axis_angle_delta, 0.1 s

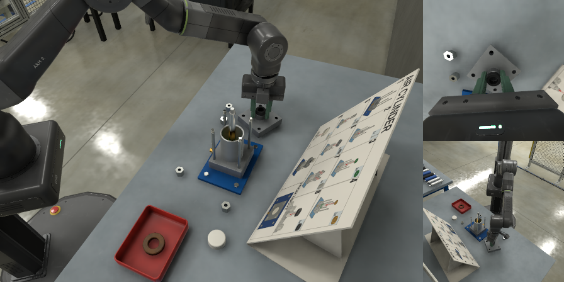R 759 -21 40, 0 0 -100, 93 -37 0, 29. Base. Camera 501 -616 660, 12 64 -76, 97 -23 -4

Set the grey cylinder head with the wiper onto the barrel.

position: 0.0 0.0 0.7; rotation: 0.09 0.26 -0.96 0.3; gripper: 1.8
base: 0.0 0.0 0.0
